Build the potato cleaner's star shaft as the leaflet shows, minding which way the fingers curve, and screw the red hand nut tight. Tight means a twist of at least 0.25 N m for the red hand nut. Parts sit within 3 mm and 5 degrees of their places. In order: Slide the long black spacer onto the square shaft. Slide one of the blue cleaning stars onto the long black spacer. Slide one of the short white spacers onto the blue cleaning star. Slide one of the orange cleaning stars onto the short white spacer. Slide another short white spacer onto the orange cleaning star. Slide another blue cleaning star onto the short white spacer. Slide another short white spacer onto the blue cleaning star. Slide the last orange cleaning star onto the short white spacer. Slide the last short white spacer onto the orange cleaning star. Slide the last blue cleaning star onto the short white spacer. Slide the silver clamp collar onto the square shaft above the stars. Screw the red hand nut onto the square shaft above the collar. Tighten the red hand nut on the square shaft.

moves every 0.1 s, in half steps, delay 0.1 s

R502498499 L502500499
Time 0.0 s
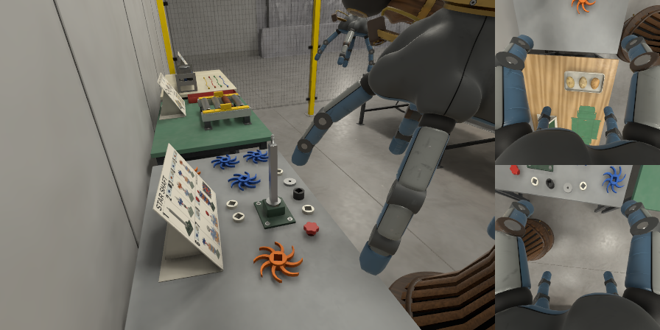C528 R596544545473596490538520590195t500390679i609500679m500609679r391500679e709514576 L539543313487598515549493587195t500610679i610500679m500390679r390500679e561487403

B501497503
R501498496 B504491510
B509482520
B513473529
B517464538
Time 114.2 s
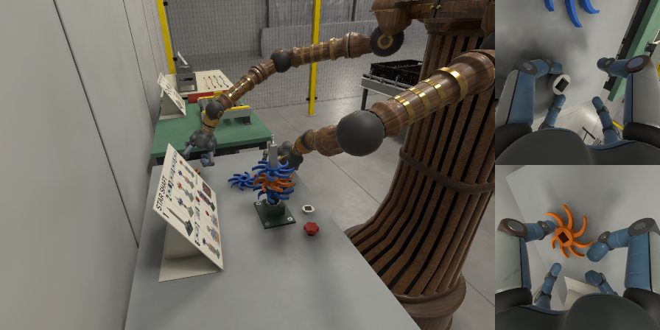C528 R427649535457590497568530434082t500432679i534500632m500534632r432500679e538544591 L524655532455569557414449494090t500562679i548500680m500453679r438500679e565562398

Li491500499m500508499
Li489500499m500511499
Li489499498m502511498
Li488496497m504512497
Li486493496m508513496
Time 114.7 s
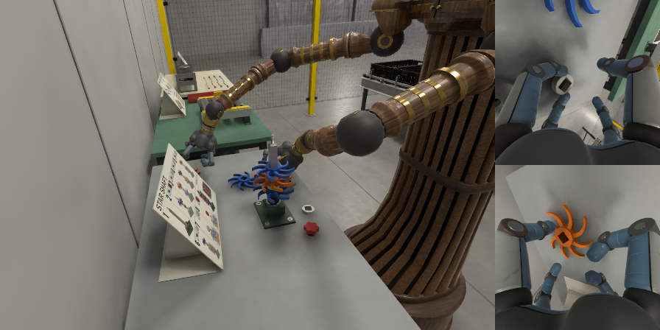C528 R427649535457590497568530434082t500432679i534500632m500534632r432500679e538544591 L524655532455569557414449494081t500562679i540504680m497462680r438500679e565562398

Li485489494m511513495
Li485488494
hold
hold
L502478499
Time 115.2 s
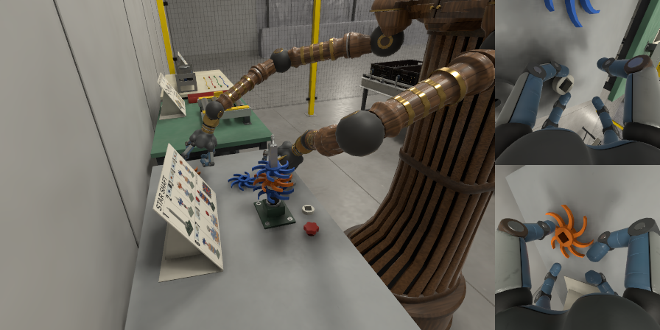C528 R427649535457590497568530434082t500432679i534500632m500534632r432500679e538544591 L524655532455569557414449494081t500562679i539503680m497462680r438500679e565562398

L503454497500498500500
L502430484500494500500
L503416470500490500500
L505402452500486500500
L505396437500484500500
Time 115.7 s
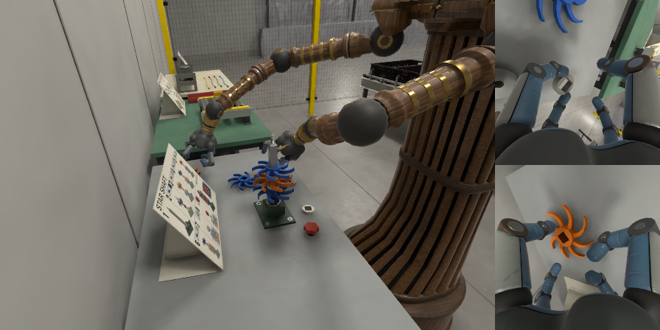C528 R427649535457590497568530434082t500432679i534500632m500534632r432500679e538544591 L525636525451569554415449488081t500562679i539503680m497462680r438500679e563550390

L505396427500482500500
L507402421498480500500
L507404419498478500500e518426443
L507404417500478500500
L508404416500478500500
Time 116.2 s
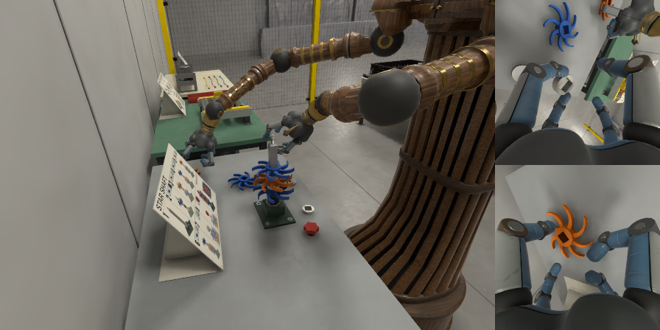C528 R427649535457590497568530434082t500432679i534500632m500534632r432500679e538544591 L525609504442569544419449472081t500562679i539503680m497462680r438500679e569532373

L504404415498478501500
L502406414498478501500
L500406414500478500500
L496408413500480500500
L492412412500482500500
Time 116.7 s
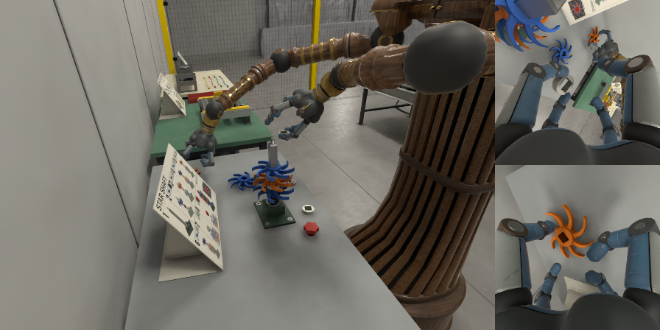C528 R427649535457590497568530434082t500432679i534500632m500534632r432500679e538544591 L525584480434569531426449457081t500562679i539503680m497462680r438500679e581512357

L489424419500486500500
L486438429498488500500e555438458
L488454448
L490470465
L494486480500498500500
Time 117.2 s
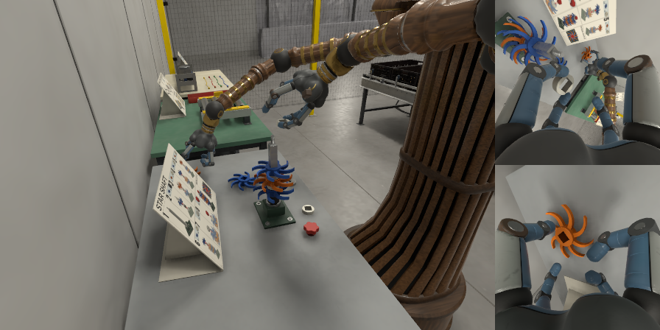C528 R427648535457590497568530434082t500432679i534500632m500534632r432500679e538544591 L522569463432569525429449451081t500562679i539503680m497462680r438500679e594498347

hold
hold
L502498500
hold
hold
L504498499
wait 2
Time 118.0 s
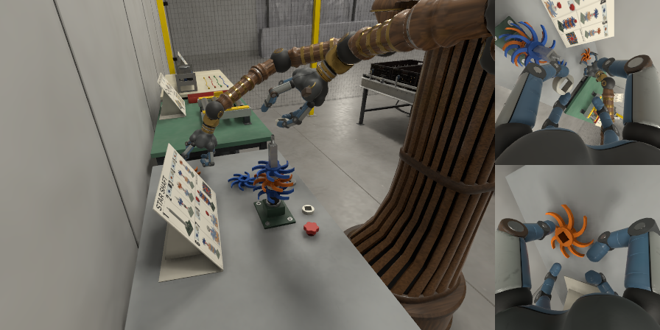C528 R427648535457590497568530434082t500432679i534500632m500534632r432500679e538544591 L521569463432569525430449451081t500562679i539503680m497462680r438500679e595498347

hold
L485500484
L468502470
L463508464500500498500
L467514467
L480522479500498498500
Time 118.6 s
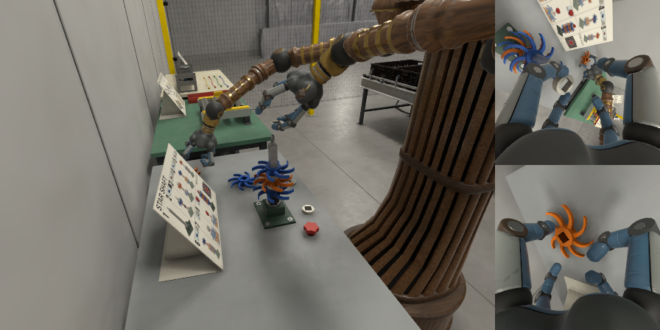C528 R427648535457590497568530434082t500432679i534500632m500534632r432500679e538544591 L516570458433570525429449451081t500562679i539503680m497462680r438500679e597498345

L494530492
L502532500
L504532501
L502530499
L502528499
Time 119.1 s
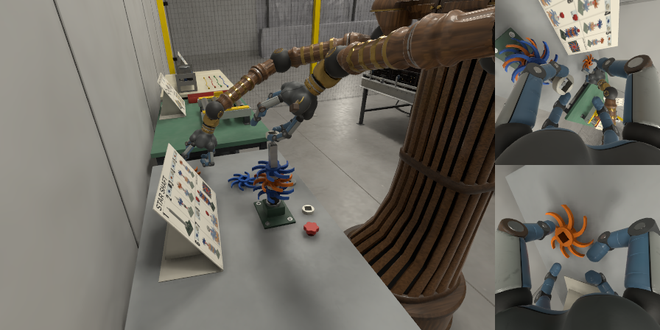C528 R427648535457590497568531434082t500432679i534500632m500534632r432500679e538544591 L513579455433570524429450450081t500562679i539503680m497462680r438500679e596506343

L502524499
R502502500 L504524499
R492520500 L504530501
R484538500 L502540500e492532500
R485550501 L502562499e492550500
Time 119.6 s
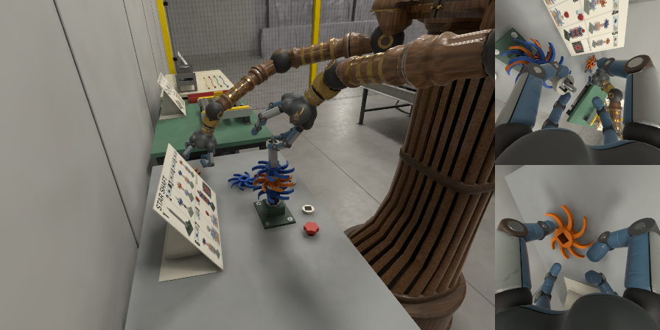C528 R426650535457590497568530434082t500432679i534500632m500534632r432500679e538546589 L513586455433570524429450450081t500562679i539503680m497462680r438500679e595512343

R492552500 L502576499e492562500
R500546500 L504568499
R502532500 L504548499
R504516499 L504526499
hold
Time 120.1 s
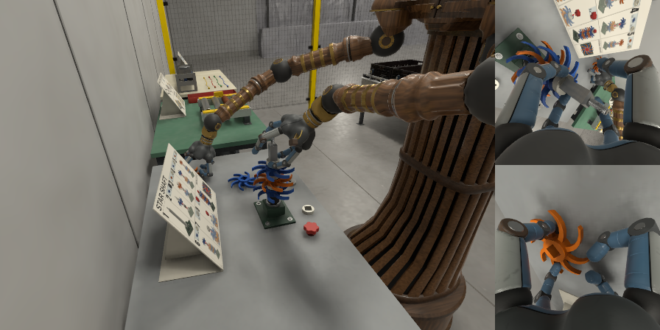C528 R424664535458590497568530434082t500432679i534500632m500534632r432500679e537555582 L513603455433570524429450450081t500562679i539503680m497462680r438500679e594526344

R502496500500500500500
hold
hold
Li509500500m500491500
Li507500499m500493499
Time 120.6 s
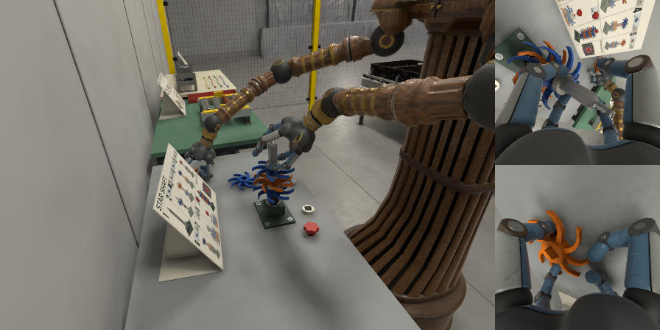C528 R424664535458590497568530434082t500432679i534500632m500534632r432500679e537555582 L513604455433570524429450450082t500562679i540503680m496461680r438500679e594526344

Li507500498m500493498
L502498500i509500499m501491499
Li508499500m502492500
Li505498501m503494501
hold
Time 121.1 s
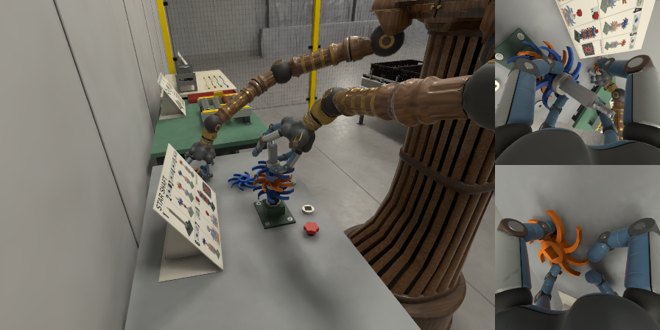C528 R424664535457590497568530434082t500432679i534500632m500534632r432500679e537555582 L513604455433570524429450450094t500562679i552502679m498448679r438500679e594526344

Lm501499500
Li500499500
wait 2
Rt500515500r512500500
hold
Rr512500500
Rt500510499r512500500
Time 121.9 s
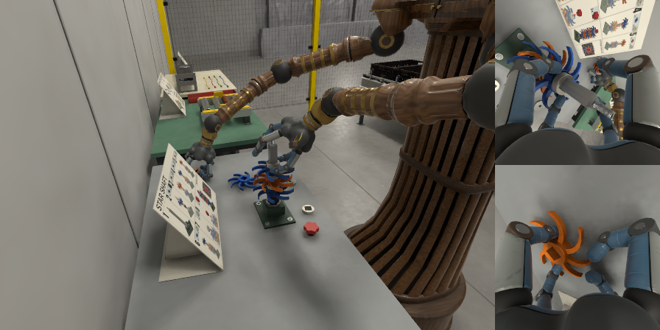C528 R424664535457590497568530434070t500445679i534500632m500534632r441501679e537555582 L513604455433570524429450450095t500562679i552500679m499448679r438500679e594526344

Rt500511499r513499499
R504498499t500512498r514498498
Rt500511497r516495497
Rt500509497r517492496
Rt500507497r517489496
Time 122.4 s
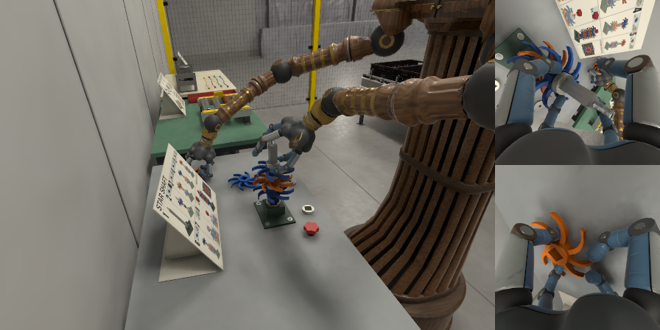C528 R424664535457590497568530433065t500450679i534500632m500534632r444503680e537555582 L513604455433570524429450450095t500562679i552500679m499448679r438500679e594526344

hold
hold
hold
R504476499 L515488495
R507452496500502500500 L527476492
R520422486500504500500e497450522 L527466492
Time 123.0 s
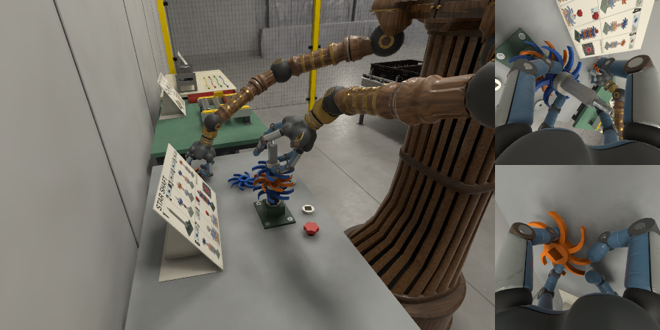C528 R424659534457590497568530433066t500448679i534500632m500534632r445502680e537552584 L515601454433570524429450450095t500562679i552500679m499448679r438500679e595524342

R538406470500506500500e492436523 L522456495
R552396455500508500500e496430524 L520436493
R565398442500508500500e498434518 L521420482
R573402435500510498500e493436502 L525426463500498498500
R578406430500512498500e493440494 L528446443500496498500
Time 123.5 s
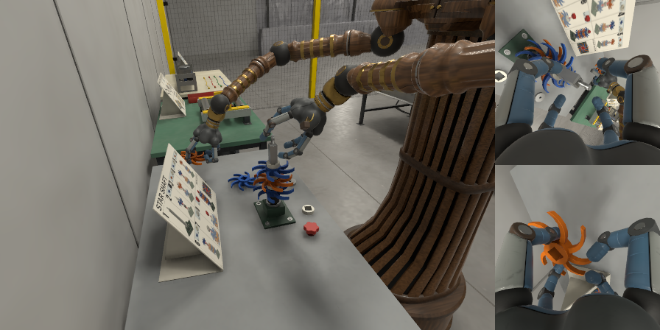C528 R439634522457590501562531428067t500448679i534500632m500534632r446502680e537532592 L521585449433571524430450449095t500562679i552500679m499447679r438500679e603509338

R579410426500512498500e491444486 L532480417500494500500
R582412425500512498500e489450477 L537510398500490500500
R583414421500514498500e488450466 L539540388500488500500
R581416421500514498500e486452457 L541558390500488500500
R581422419500514498500e485460451 L542572395500486500500
